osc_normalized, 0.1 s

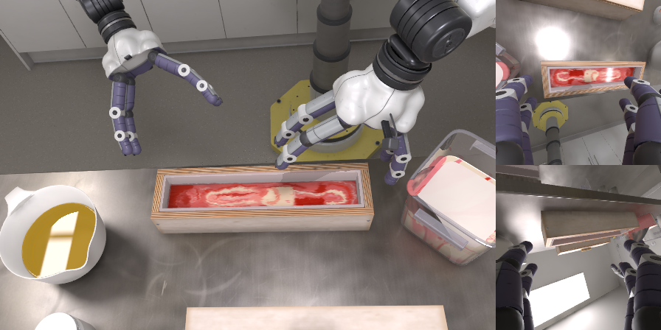R 838 -48 179, 42 78 -47, -78 57 25, 202, tips 29 -117 235, 29 117 235, -29 117 235, -29 -117 235. L 778 351 232, 25 -24 -94, 46 -82 33, 202, tips 29 117 234, 29 -116 235, -29 -117 235, -29 117 235. Camera 1232 508 1032, -38 -33 -86, -51 85 -11

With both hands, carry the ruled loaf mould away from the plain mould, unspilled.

[-0.025, -0.028, 0.039, 0.000, 0.000, 0.000, -1.00, 0.000, 0.000, 0.000, 0.000, 0.000, 0.000, 0.000, 0.000, 0.000, 0.000, 0.000, 0.000, -0.001, -0.006, 0.049, 0.000, 0.000, 0.000, -1.00, 0.000, 0.000, 0.000, 0.000, 0.000, 0.000, 0.000, 0.000, 0.000, 0.000, 0.000, 0.000]
